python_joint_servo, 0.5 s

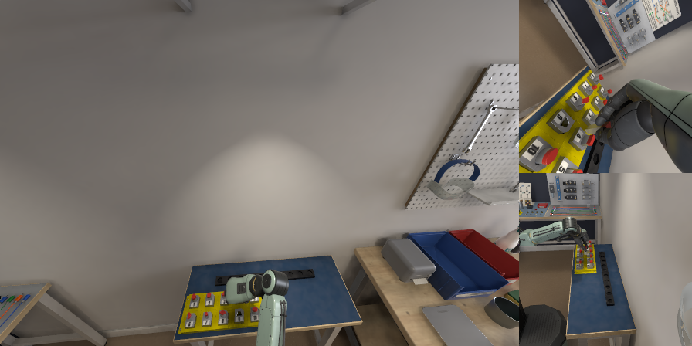R joints 14 -4 117 44 -99 -99, 477 53 106, 38 5 -92, -2 100 5, 4, tips 20 44 149, 31 65 150, 9 69 150, -13 52 67. Torso joints 788. Base. Head -5 31. Camera 120 -7 921, 85 -7 -52, -8 -100 0
arm.servo_j([0.241, -0.069, 2.034, 0.776, -1.720, -1.732])
arm.gripper.move(0.004)
arm.move_thumb(0.020, 0.044, 0.149)
arm.move_index(0.031, 0.065, 0.150)
arm.move_middle(0.009, 0.069, 0.150)
arm.move_ring(-0.013, 0.052, 0.067)
torso.move(0.788)
base.move(0.000, 0.000, 0.000)
head.move(-0.079, 0.549)

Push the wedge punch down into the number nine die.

arm.servo_j([0.255, 0.004, 1.908, 0.818, -1.960, -1.987])
arm.gripper.move(0.000)
arm.move_thumb(0.019, 0.054, 0.146)
arm.move_index(0.030, 0.062, 0.149)
arm.move_middle(0.008, 0.062, 0.147)
